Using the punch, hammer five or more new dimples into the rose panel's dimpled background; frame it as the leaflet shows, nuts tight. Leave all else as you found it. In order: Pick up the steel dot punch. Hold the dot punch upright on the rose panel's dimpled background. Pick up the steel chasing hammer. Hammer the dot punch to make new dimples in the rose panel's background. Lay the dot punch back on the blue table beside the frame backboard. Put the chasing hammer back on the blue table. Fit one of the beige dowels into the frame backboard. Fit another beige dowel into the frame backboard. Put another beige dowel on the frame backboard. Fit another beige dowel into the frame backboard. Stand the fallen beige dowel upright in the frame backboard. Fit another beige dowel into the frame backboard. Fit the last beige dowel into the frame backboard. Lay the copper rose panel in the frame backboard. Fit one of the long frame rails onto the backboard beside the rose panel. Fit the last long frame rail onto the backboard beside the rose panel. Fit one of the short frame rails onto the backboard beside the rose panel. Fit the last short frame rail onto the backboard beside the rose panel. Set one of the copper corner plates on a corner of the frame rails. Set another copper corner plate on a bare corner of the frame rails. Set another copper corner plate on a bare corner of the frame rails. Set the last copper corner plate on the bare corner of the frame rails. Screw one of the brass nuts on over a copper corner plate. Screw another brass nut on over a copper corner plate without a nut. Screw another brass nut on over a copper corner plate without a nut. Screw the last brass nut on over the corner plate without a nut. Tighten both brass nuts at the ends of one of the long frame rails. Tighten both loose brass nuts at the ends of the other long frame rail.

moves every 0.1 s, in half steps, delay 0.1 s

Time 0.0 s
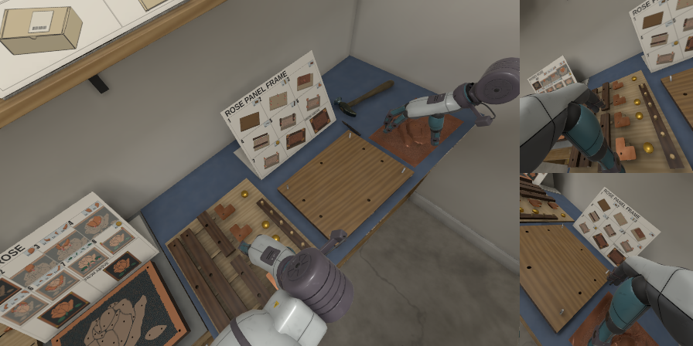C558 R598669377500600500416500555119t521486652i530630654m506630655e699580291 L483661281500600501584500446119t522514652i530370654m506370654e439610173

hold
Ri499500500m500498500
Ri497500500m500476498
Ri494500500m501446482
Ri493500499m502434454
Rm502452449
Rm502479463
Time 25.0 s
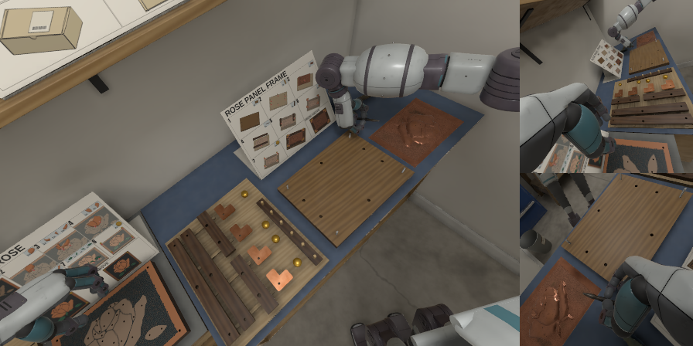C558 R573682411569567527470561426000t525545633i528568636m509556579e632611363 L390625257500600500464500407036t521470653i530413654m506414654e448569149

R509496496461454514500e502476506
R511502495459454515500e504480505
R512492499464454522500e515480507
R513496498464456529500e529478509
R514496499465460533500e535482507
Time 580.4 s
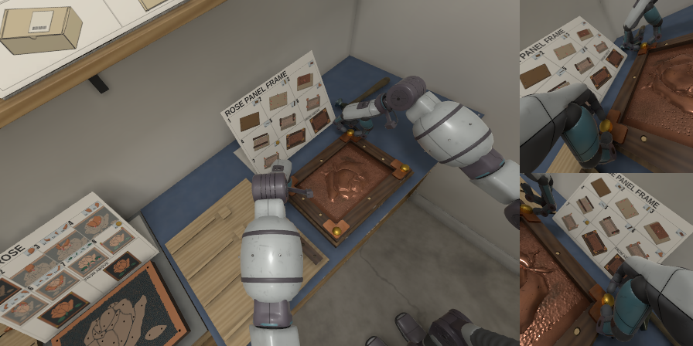C558 R559691404497600503408496539014t524534633i526583635m508555592e653662310 L492691352500600505509505400014t524467633i526418635m509446592e493653211

R497498502497398502500e486430599 L502500499500396503500
R497500502498390501500 L502500499500388503500
R496498501497386500500 L503500498498384504500e620544583
R498496501497388500500i500499500 L503498498498386504500t500499500
R497496500496422501500i501496500 L504500499498422504500t500496500i500504500
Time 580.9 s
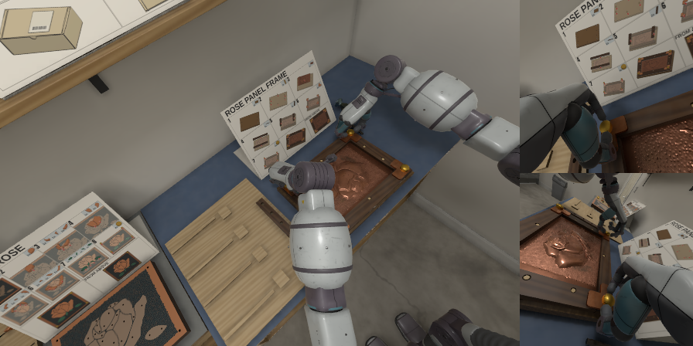C558 R558691404496600499417496444014t524534633i526583635m508555593e642640336 L492691352497600503588504453014t524467633i526418635m509446592e523667227

R499498498497468500500i501495500 L504502499498468504500t500495500
R500498497499530498500i501495500 L499498498498530504500t500501500i500504500
R501496502499586498500t500502499i500499499 L497496500500584503500t500500499i500500499e413488425
R506500501500612500500t500505498i500499498m500500497e575600413 L496500498498612501500t500498499i500502499m500500498
R506498501501616502500t500506498i500497498m500499496 L497498500500616500500t500494498i501503498m500501496
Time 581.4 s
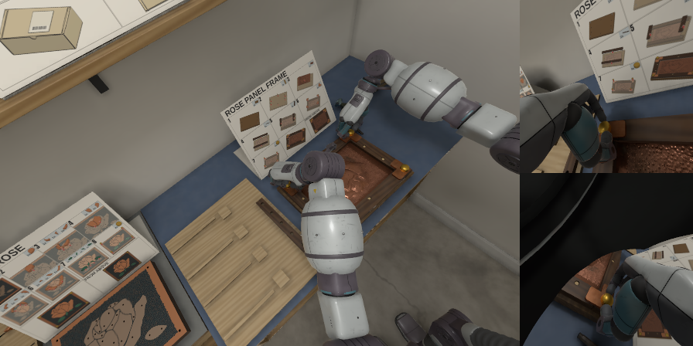C558 R558691404497600497409496459012t524535633i526579635m508555592e648649328 L492691352495600502580506440012t524465633i526421635m509446592e512664219

R503498500501610502500 L498496504502610496500
R504500502501602502500t501505499i501495499m500500496e516570404 L500500503504602495500t500495498i501506498m500500496
R503502500501594502500t501505499m500500496 L500500503502594496500t500495499m500500496
R502502499503588500500m500500496 L497500502501588494500m500500496
R502502499504584499500t501505499i501495498m500500496 L497500502501584494500m500500496
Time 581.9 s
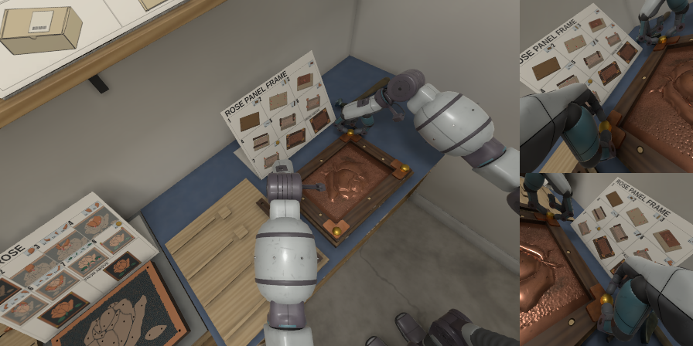C558 R559691404496600501414496551008t524537632i527578635m508554586e651666305 L493691353497600505496504400009t525463633i526422634m509446586e486647212

R502504499503584500500m500500496e434534417 L498500504501582494500m500500496
R502504499502584499500m500500496 L498500504499582496500m500500496e480462557
R500504497500582497500 L500500503499582496500
R500504497502582496500m500501498e427502457 L502502503499584498500m500499498
R499504496502584496500e452494488 L502502503499586498500
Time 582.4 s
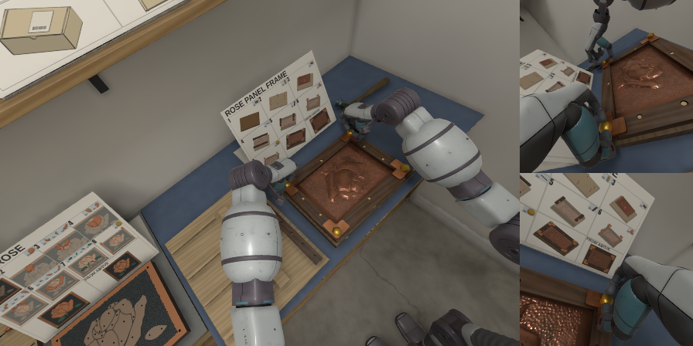C558 R560690404498600503473496596008t524537633i527578634m509554580e632671287 L493691353503600504428505431009t525463633i526421635m509446580e480637227

R498504497500588497500e473484524 L502502503499586498500
R498504497500592497500e473474547 L504502502497590500500m500499499
R498504497500594497500e460464557 L504500502497596500500
R496504498500598497500e446450569 L504502502497600500500
R496504498498604497500m500501499e439436582 L506502501497606500500
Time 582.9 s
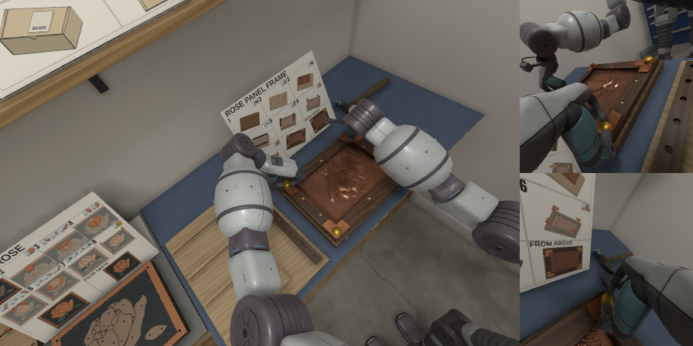C558 R560690403502600505554495584008t524538632i527579634m508555580e622663299 L493691353505600501400505508009t525463632i526421635m509444579e486624255

R499502498498582497500t500502499i500497499e447442566 L504500502497582502500t500498499i500502499
R499502498498542497500t500499500i500499500m500499500 L504500502497540502500t500499500i500499500
R500502500499482498500i500501500m500499501 L503498500498482501500t500501500
R501502502500424500500e596540496 L500500500498424501500i500499500
R504502502500392500500t500499500i500502500 L497500500500392500500t500501500i500498500
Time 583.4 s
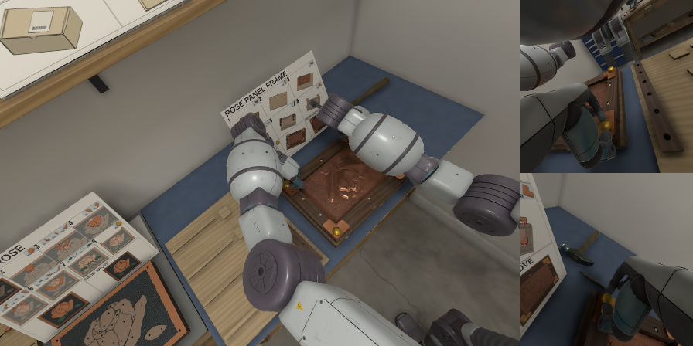C558 R560691403504600503578495563010t524537632i527580635m508555579e624660306 L494691353504600498408504538011t524464633i526421635m509444579e488622260

R504498502500384500500t500498500 L497498500502384499500t500502500
R501496502500386503500i500501500e649512517 L497496500503388498500i499498500
R501498502501392504500t500498500i500501500 L497498500503394498500
R502500503499400506500t500499500m500500501 L497500500504400499500i500499500m500501505
R501502502498410504500m500499504 L499502498504408499500m500502509
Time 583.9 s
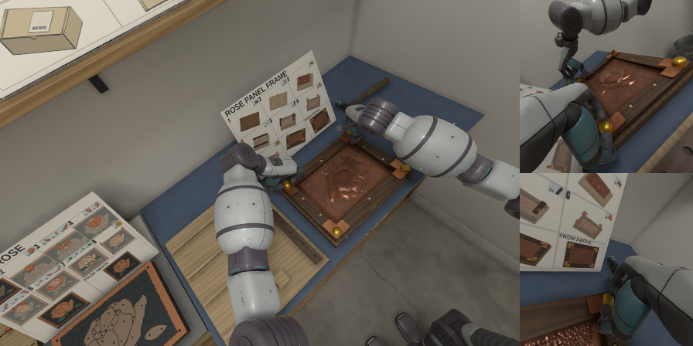C558 R560691404501600506486495599014t524534632i527582635m508555580e660662312 L493691353503600501419503441014t524466633i526418635m509444579e481637228

R500500503498416504500i499501500m500500507 L500500497504416499500m500502509e509542414
R498500504498416504500t500500501m500500508 L500500497504418499500t500500501m500500508
R500502503498416504500m500500508 L500502497504418499500i500499501m500499505e531548445
R500498503498418504500m500500506 L500498497503418500500m500499504
R500500503498418504500 L502500499503418500500
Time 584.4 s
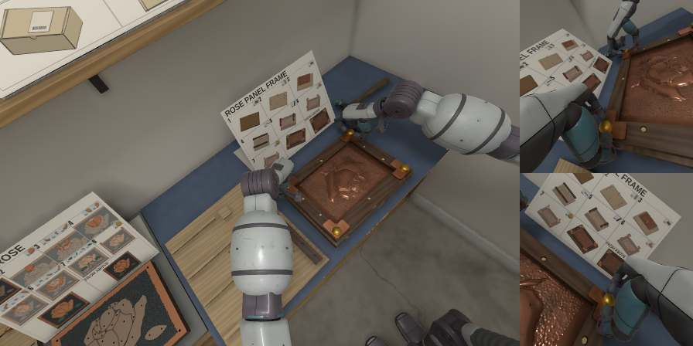C558 R559691404498600504420496560014t524534633i526583635m508554590e677649326 L492691353501600504485504401014t524466633i526417635m509446591e486648212

R500500503498418504500 L502500499502418503500
R500500503497418502500m500500501 L502502499501418502500
R497498502497416502500 L502500499501414502500
R497498502497414502500 L502500499500412503500
R496500501497408500500 L503500498498408504500
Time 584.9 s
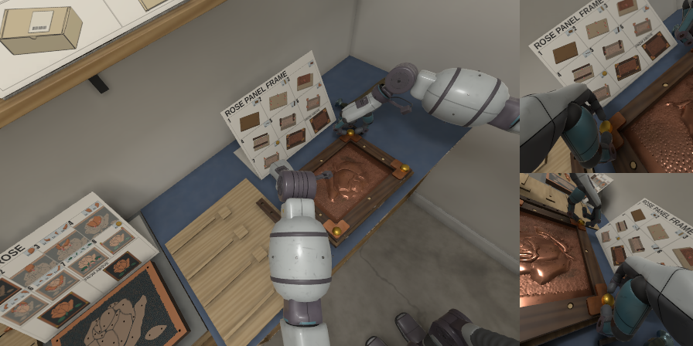C558 R559691404495600501401496487014t524534633i526583635m508554593e669637339 L492691352498600505559505419014t524466633i526417636m509446593e508663216

R497500500497402500500 L504500499498402504500
R494498499497406500500t500502500i500499501 L504500499498406504500i500502500
R497498500499442498500t500505500i500496501 L504500499498440504500i500505500
R497496500499486498500i501495500 L502498499498486504500i500505500e506496515
R503500498499542498500t500499500i500499500e552520489 L499500498498542504500t500499499i500501499
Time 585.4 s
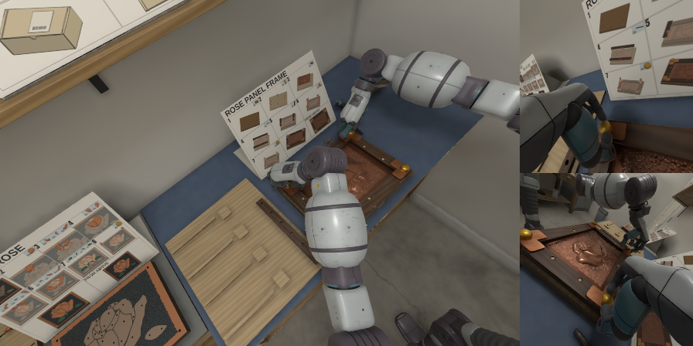C558 R558691404496600496432495427011t524536634i526581636m508554593e649627347 L492691352495600502597505476013t524466634i526420636m509446593e526667231

R502498499500584497500t500500499i500499499m500500499 L497498500498584501500t500496499i500501499m500500498
R503500498500596500500t500504497i500497498m500500496 L499500498500596500500t501493498i501504498m500501496
R502498499500592503500t501506497i501495497 L498498501502592499500t501492498i501505498e401468429
R503500500500588503500t501505498i501496498m500500496e579550449 L498500504502588496500t500494498m500500496
R501502502501584502500t501505499i501495499m500500496 L497500502501586494500i501505498m500500496
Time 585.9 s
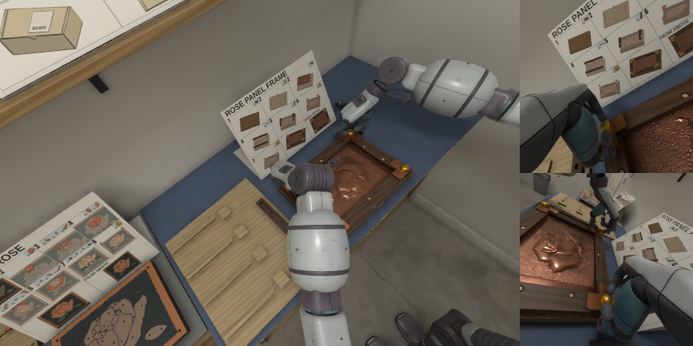C558 R559691404496600499400496491009t524537632i526578634m509554589e673638337 L492691352495600503555506417008t525463632i526422635m509446589e502660214

R502502499501582502500m500500496 L497500502502582496500m500500496
R502502499501580502500m500500496 L498502504502580496500m500500496
R502504499503580500500t501506498m500500496e503552446 L500502503500580497500m500500496
R500504497503582500500i501494498m500500496 L500502503499582496500
R500504497502582499500 L500502503499582496500t500495499i501505498m500500496e464454539
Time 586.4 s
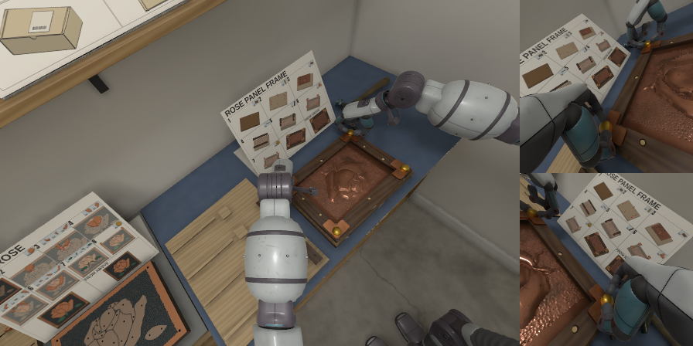C558 R559690405496600502422496562008t524538632i527578635m509554583e677650324 L492691353498600505483504402008t524462632i527422635m509446583e483644213

R500504497502582499500t501505499m500501497 L500502503499582496500
R500504497502584499500 L502500503499584496500
R500504497502588496500 L502502503500588497500m500498499
R500504497502594496500 L502502503499594498500
R500504497502602496500e376516469 L504502502499602498500
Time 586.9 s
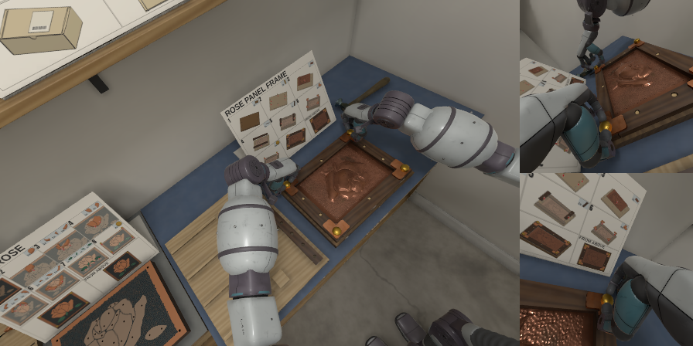C558 R560690404499600504490496599009t524538633i527578635m509555579e655662311 L493691353503600504418505443009t524462632i527421635m509445579e481634233

R500504497500610497500 L504502502497610500500
R498504497499614496500 L506502501497614500500
R498504497499616496500e348460499 L506500501497616500500
R496502495501596494500t500503499i500497499 L506500501497594502500t500497499i500503499
R498502497501552494500t500501500i500499500 L504500502497552502500t500499500i500499500
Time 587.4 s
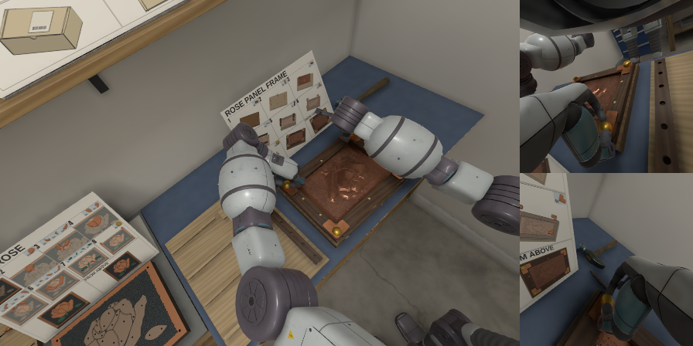C558 R560690403502600503579496561009t524537633i527578635m509555579e619656308 L494691353505600499409505540009t524463633i527422635m509444579e490620264

R500502497500494497500t501500500i500501500 L503500500497496502500t499500500
R503502500500434497500t500499500i500501500 L503502500498434501500t500501500i500499500
R504502502500396500500t500498500i500501500e633542499 L500502500500396500500t500501500i500499500e452556391
R501500502500384500500i500501500 L497498500502384499500t501501500i500498500
R501498502501386502500t500497500i500502500e651514516 L497496500502386499500t501502500i500498500
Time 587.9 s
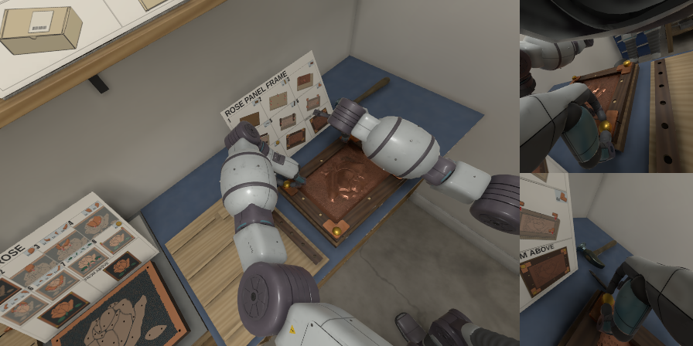C558 R560691404503600504549495587012t525535633i526580635m509555579e639662309 L493691353504600499400504501012t523464633i527420635m509444579e484628248

R501500502500392503500 L499498498503392498500i500498500
R501502502498398504500t500499500 L499500498503398498500m500501503
R500500503499406506500m500500501e611468540 L499500498504406499500i499499500m500501507
R500500503499412506500i500501500m500499507 L500500500504412499500m500500507e515550412
R501500502498430504500i499501500m500500507 L502500499506430498500m500500508e531552438
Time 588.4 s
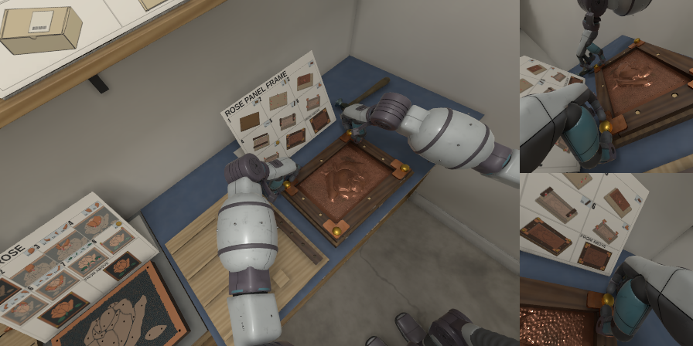C558 R559691404500600505458495591015t524533633i526582635m509555580e670656319 L492691353502600502441503420014t524466633i526417635m509445584e481640220

R503502500498464504500m500500507 L502502499504464499500m500500507
Rm500500507
Rm500499506 Lm500500503
R500502500498498501500
hold
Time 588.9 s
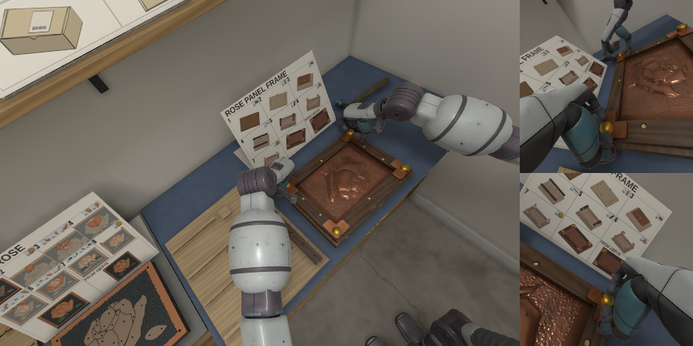C558 R559691404497600504438495578014t524534633i526583635m509554592e675653321 L492691353501600505461505408014t524466633i526417635m509445592e484644216

hold
Re490512490
R497502500e474528472
R497502500e460538460
Re454536454
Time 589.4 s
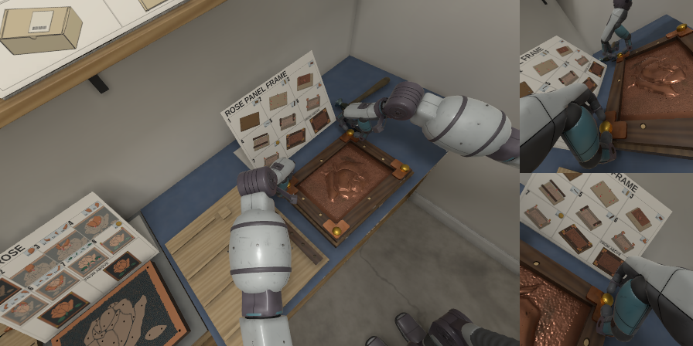C558 R559691404497600503437495577014t524534633i526583635m509554592e670658316 L493691353501600505461505408014t524466633i526417635m509445592e484644216

Re453534453
R501500502e449532453
Re446532453
Re444528454
Re443522455
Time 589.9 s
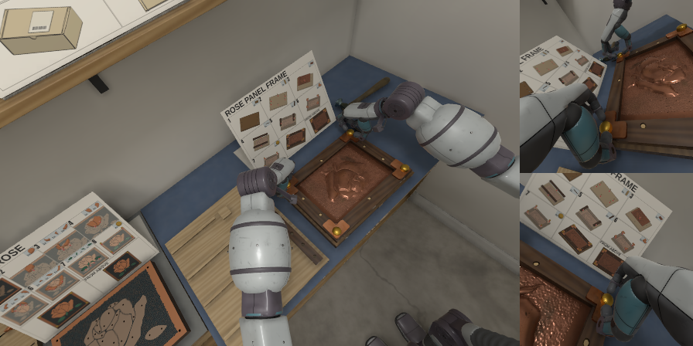C558 R560691405496600503437495577014t524534633i526583635m509554592e656666304 L493691353501600505461505408014t524466633i526417635m509445592e484644216

R500500500502502499500e440518455
Re437516454
Re451510467
hold
hold
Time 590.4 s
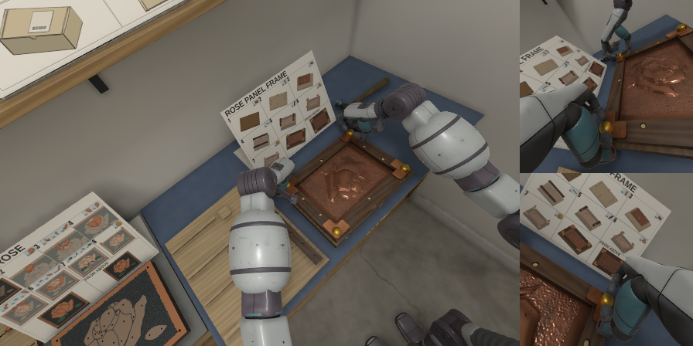C558 R559691404496600503437495578014t524534633i526583635m509554592e643670295 L492691353501600505461505408014t524466633i526417635m509445592e484644216

hold
hold
hold
R498500501502466499500 L500500497500464500500
R498500501502432499500e549476563 L500500497500430500500e534542468
